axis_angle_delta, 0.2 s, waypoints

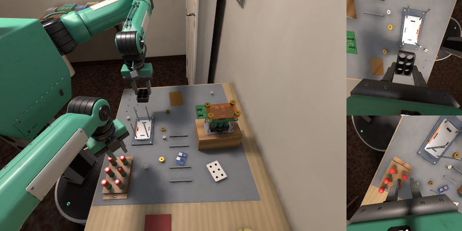R 431 -77 104, 2 1 -100, 55 83 2, 31. L 422 198 143, 1 0 -100, -98 -22 -1, 45. Base. Camera 707 -286 592, -21 63 -75, 97 24 -7

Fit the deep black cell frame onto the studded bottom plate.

right position: 0.0 0.0 0.0
left position: 0.6 -5.2 0.9; rotation: -0.50 -0.14 0.86 1.5; gripper: 3.6
base: 0.0 0.0 0.0
